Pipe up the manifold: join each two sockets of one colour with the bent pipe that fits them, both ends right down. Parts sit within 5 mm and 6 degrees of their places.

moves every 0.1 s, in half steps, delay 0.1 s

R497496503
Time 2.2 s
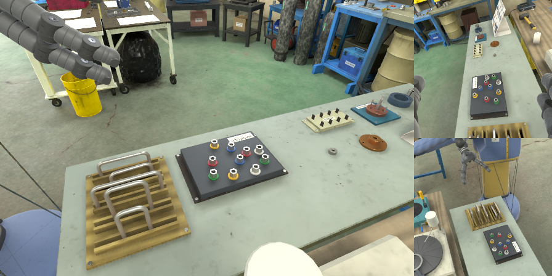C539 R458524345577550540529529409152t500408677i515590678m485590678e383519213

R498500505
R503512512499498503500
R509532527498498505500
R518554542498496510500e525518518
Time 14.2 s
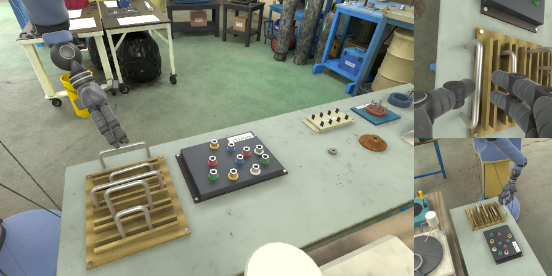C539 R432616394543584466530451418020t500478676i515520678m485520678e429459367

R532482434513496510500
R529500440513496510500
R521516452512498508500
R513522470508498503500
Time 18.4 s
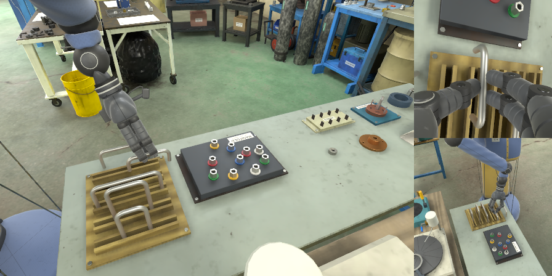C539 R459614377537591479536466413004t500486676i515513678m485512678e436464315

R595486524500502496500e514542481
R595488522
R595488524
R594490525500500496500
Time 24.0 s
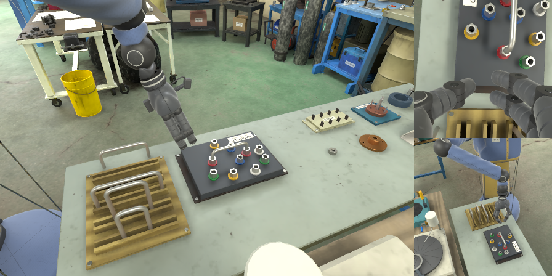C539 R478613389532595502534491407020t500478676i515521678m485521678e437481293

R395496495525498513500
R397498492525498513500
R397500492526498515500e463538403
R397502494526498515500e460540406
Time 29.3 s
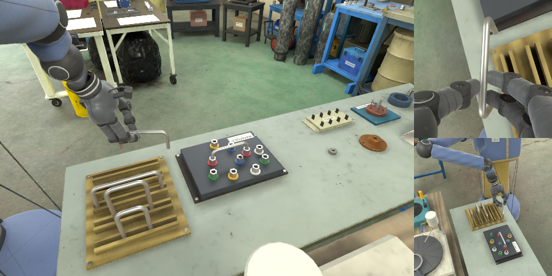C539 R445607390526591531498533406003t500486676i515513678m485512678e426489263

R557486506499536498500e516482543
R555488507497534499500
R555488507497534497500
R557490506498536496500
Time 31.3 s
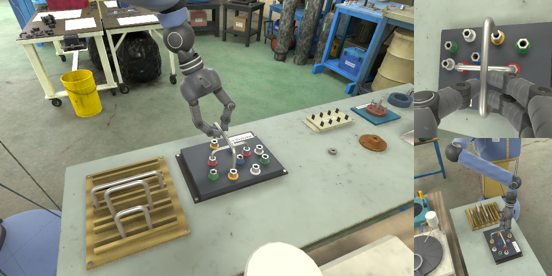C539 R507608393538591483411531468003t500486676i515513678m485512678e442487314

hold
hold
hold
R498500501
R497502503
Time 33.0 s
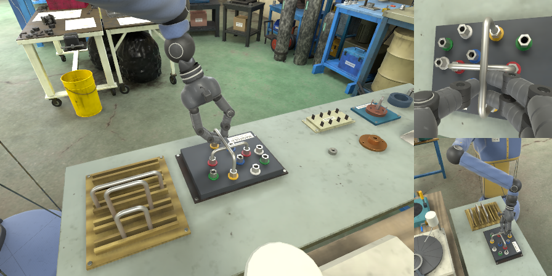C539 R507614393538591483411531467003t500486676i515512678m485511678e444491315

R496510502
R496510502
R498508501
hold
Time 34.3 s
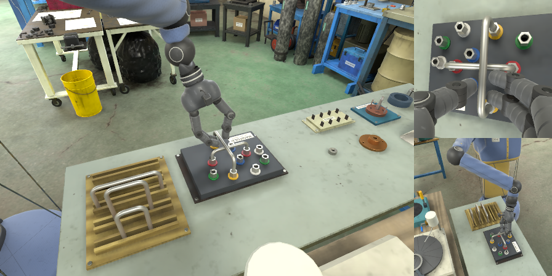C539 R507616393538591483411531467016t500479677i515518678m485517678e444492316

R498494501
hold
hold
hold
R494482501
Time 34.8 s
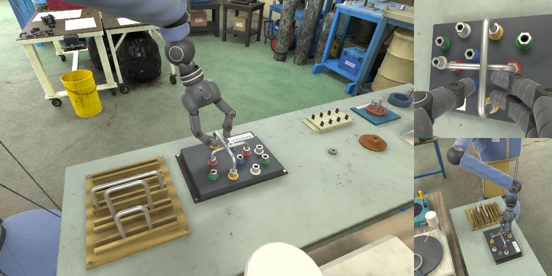C539 R507615393538591483411531467020t500478677i515520678m485520678e444492315

R488468498
R480458493498496501500e493470494
R472456490492488501500e488446503
R467458488488478503500e485436506
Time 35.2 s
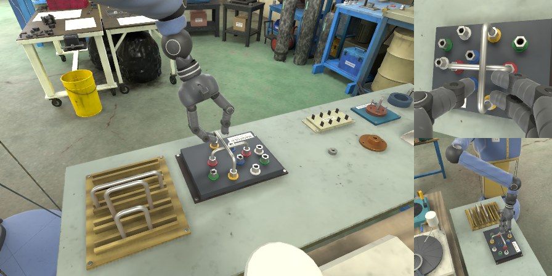C539 R504609392538591483412530465020t500478677i515520678m485520678e442484314

R460468487485472504500e487450506
R457476481481470506500
R455480480482470508500
R455482480482470508500
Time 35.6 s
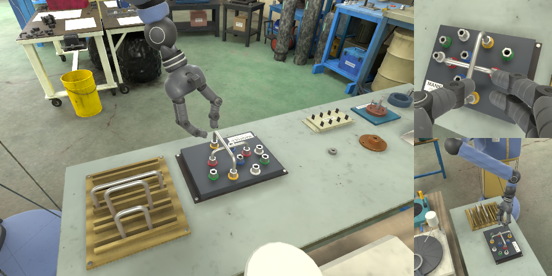C539 R495602388539590480421522443020t500478677i515520678m485520678e439474313

R453486481482470508500
R450488480482470508500
R452490479480470509500
R453492481480470509500e491470508
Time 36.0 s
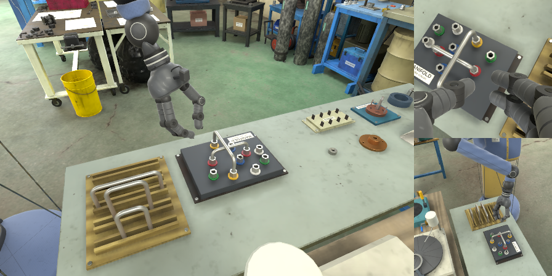C539 R486600384539589477434510426020t500478677i515520678m485520678e437470312

R453494481482470508500e482448523
R452494479482470508500e483452521
R451494477481470511500
R453498477481470511500
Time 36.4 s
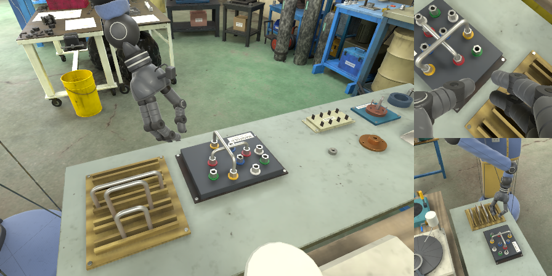C539 R474599379540588474456493410020t500478677i515520678m485520678e433459316

R453500477482470510500
R454500479482470510500
R454502479481472511500
R451504477481472511500e497492512
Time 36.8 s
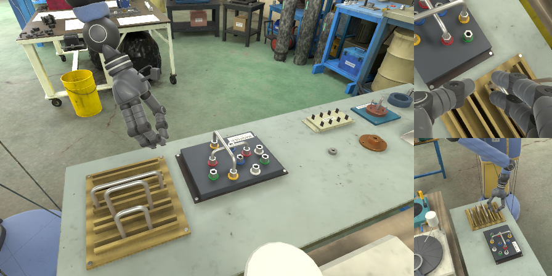C539 R466599374540587472477480405020t500478677i515520678m485520678e432457315

R453504477481470511500
R455504476481470511500
R455506476481472511500
R455510476481472511500
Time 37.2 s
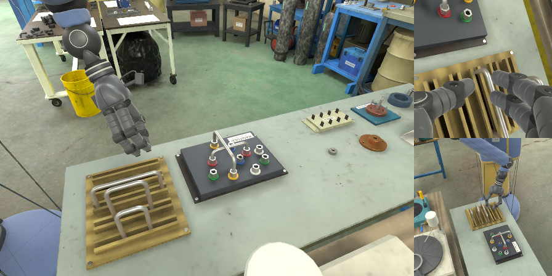C539 R454601367541586468504463407020t500478677i515520678m485520678e431454318

R457514477481472511500
R461516475483474512500
R467520473485480511500
R480522478492488506500e508516503
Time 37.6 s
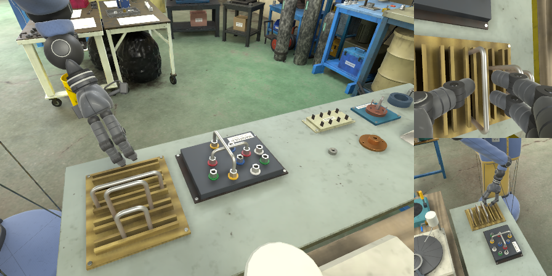C539 R446604362541584465524453415020t500478677i515520678m485520678e432455320

R492520486496494502500
R497508493
R497500499
hold
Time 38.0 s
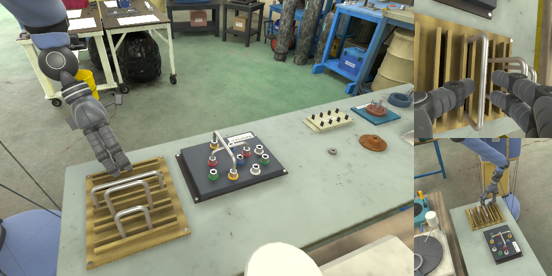C539 R444609358541584464531451419020t500478677i515520678m485520678e433458321

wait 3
R498498501
R499500503
hold
hold
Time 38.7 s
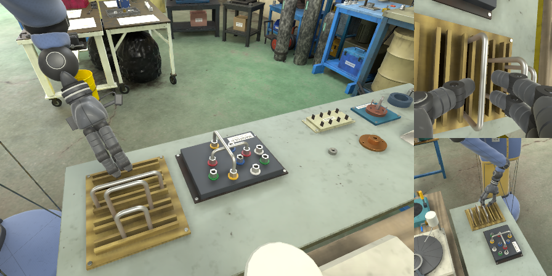C539 R444609359541584464530451419020t500478677i515520678m485520678e434458321

hold
R498504496
R501514491
R502520488
R502520488
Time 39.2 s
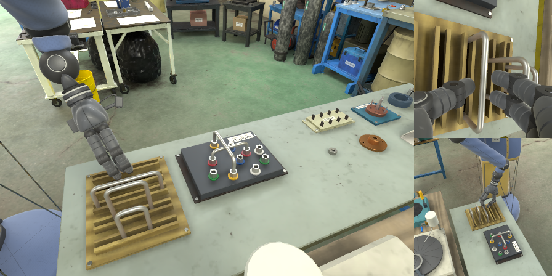C539 R444611358541584464530451419020t500478677i515520678m485520678e434460321

R501518491499500498500
R501514493t500505500i500496500m500496500
R500508496i500495500m500495500
R498502496t500505500i500495500m500495500
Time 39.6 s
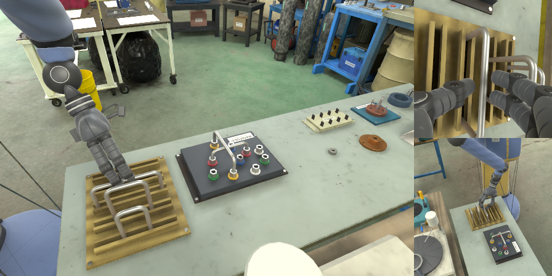C539 R446615355541584464530450419016t500480677i515519678m485519678e436464320

Rt500505500i500495500m500495500
R496498502t500505500i500495500m500495500
Rt500501500i500495500m500495500
Rt500505498i500496499m500497499
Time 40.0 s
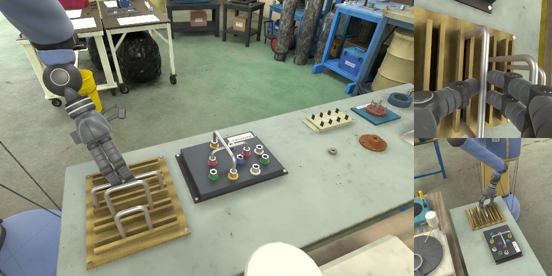C539 R445616355541584464530450419007t500485677i515514679m485514679e436464320

Rt500513494i500490496m500491496
R498492501t500522489i500485492m500485492
R498484501t500523488i500483492m500484492
R499474503m500483492
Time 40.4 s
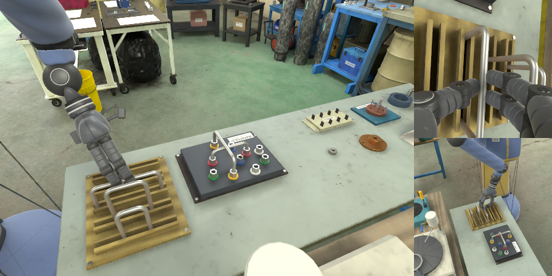C539 R445615355541584464530450419004t500485676i515512678m485512678e436464319

R499466503m500483493
R496466502
R496476502
R498486501
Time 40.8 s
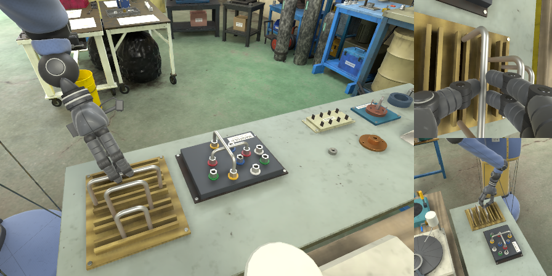C539 R445610355541584464530450419004t500486676i515512678m485512677e434459317

hold
hold
hold
R507486506e496492495
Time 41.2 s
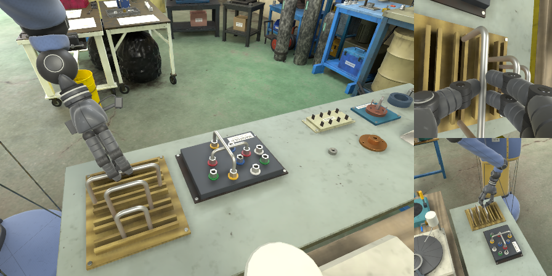C539 R445608355541584464530450419004t500486676i515512678m485512678e433458317

R521476508e492484491
R539466514e489484485
R557460521e488484483
R574456525e489484485
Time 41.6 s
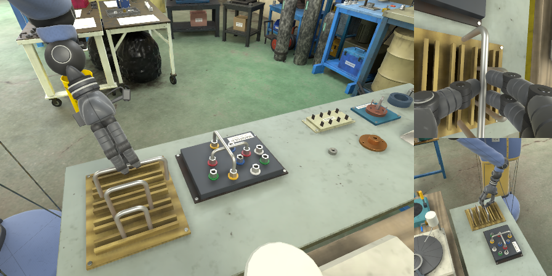C539 R454602357541584464530450419004t500486676i515512678m485512678e431453315

R584454529499500498500e492486491
R590456531e495492498
R592458532e497494503
R594460531500498496500e502498510
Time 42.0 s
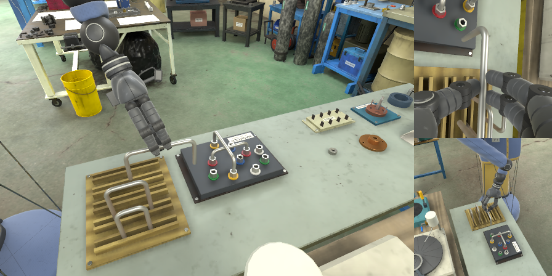C539 R475593364541584463530450419004t500486676i515512678m485512678e429450315

R592464532e504504515
R594472531e508512523
R595478533e513520529
R597486534e515524535
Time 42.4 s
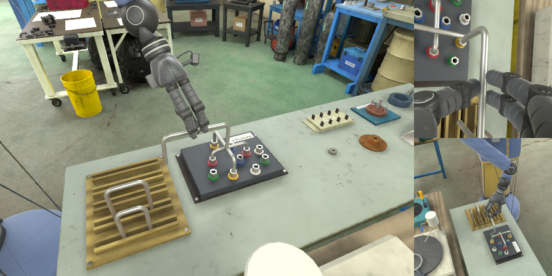C539 R494588369542583463530449419004t500486676i515512678m485512678e430451319

R595500533500498496500
R587520530
R574538525500500496500
R549556518
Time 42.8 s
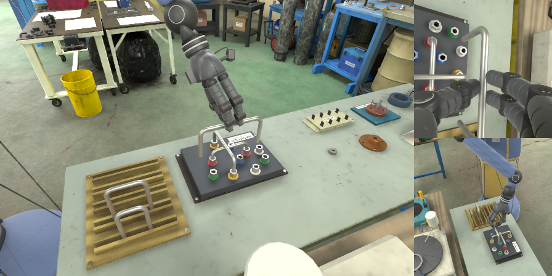C539 R515590376543583464529449419004t500486676i515512678m485512678e433457327

R526560510500498496500e532578504
R509548507e527568491
R500534500
R496514502
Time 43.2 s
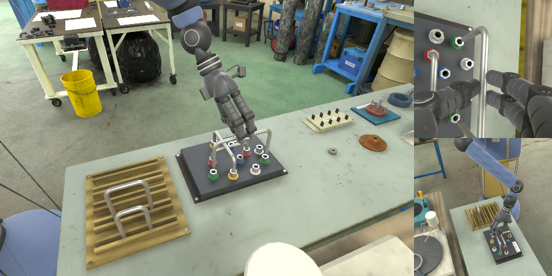C539 R521603378544582464529449419004t500486676i515512678m485512678e439472330

R494502502
hold
hold
hold
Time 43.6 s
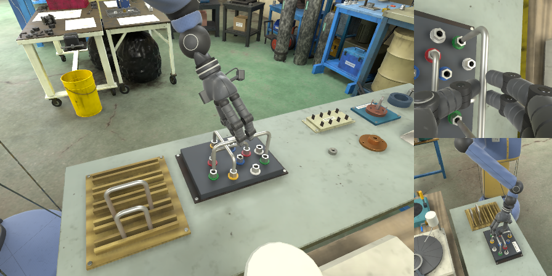C539 R521603378545582464529449419004t500486676i515512678m485512678e439472330

hold
R496498502
R496500502
R496502502
R496504502
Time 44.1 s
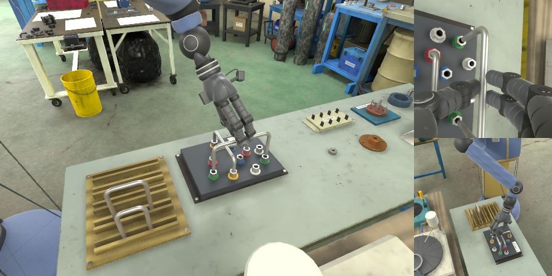C539 R521604378545582464529449419004t500486676i515512678m485512678e440472330

R496504502
R498504501
R498504501t500522490i500483492
R496506502
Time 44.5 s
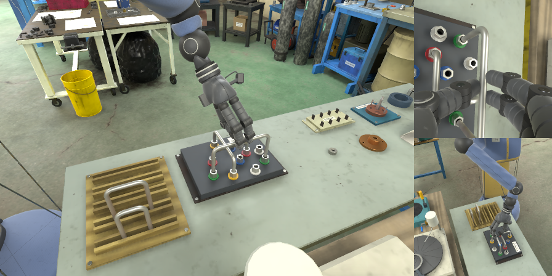C539 R521606378544582464529449419004t500486676i515512678m485512678e440474331

R496506502
R498508501
R498510501
R496510502
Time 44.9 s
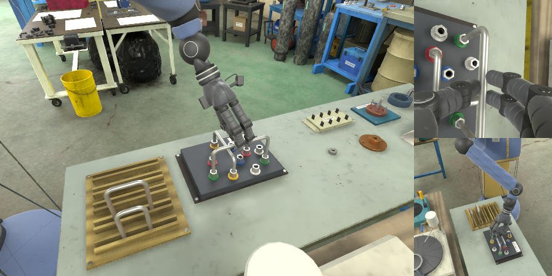C539 R520608378545582464529449419004t500486676i515513678m485513678e440475331

R498510501
R498510501
R496510502
R496510502
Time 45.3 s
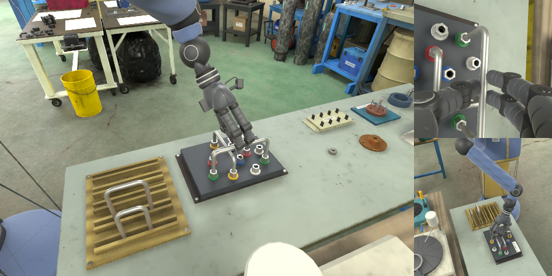C539 R520610378545582464529449419004t500487676i515513678m485513678e441476331

R496508502
hold
R498506501
Rt500520490i500481491m500482492
hold
R498504501t500510495i500490496m500491496
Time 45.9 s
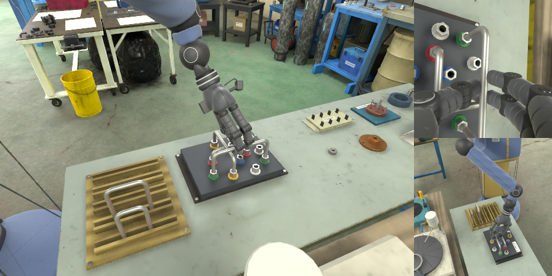C539 R520611378545582464529448419004t500487676i515514678m485513678e441477331

R498498501t500500501i500500501m500499500
R498496501t500499500i500501500m500501500
Rt500498500i500503500m500502500
Rt500497499i500503499m500503499
Rt500494500i500506500m500505500
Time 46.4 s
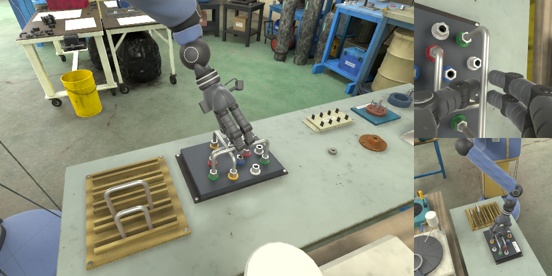C539 R521610378545582464529449419009t500484676i515516678m485516678e441477331

Rt500494500m500505500
Ri500503500
R495490504
R494480511
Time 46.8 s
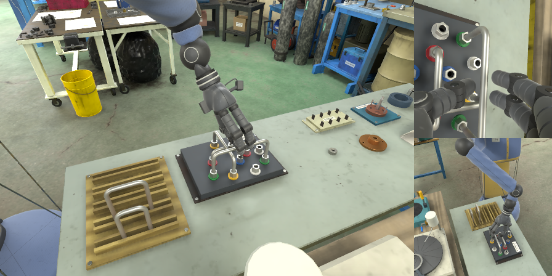C539 R520610378545582464529449419020t500478676i515521678m485520678e441477331

R488470512
R481468506501500502500
R469470489508500503500
R459474470517500504500
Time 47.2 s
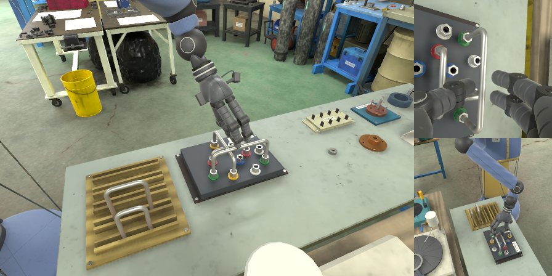C539 R517605379544583465529450419020t500478676i515521678m485521678e440473331

R451478456524500505500e479466389
R447482449527500508500e471470371
R444482446531498511500e467488351
R446486445531498511500
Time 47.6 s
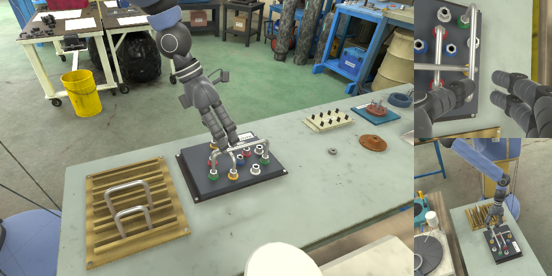C539 R505600368540590484532470410020t500478676i515521678m485521678e433465299

R448490444529498512500
R448492444529498512500
R448492444531500511500
R445492443532500513500
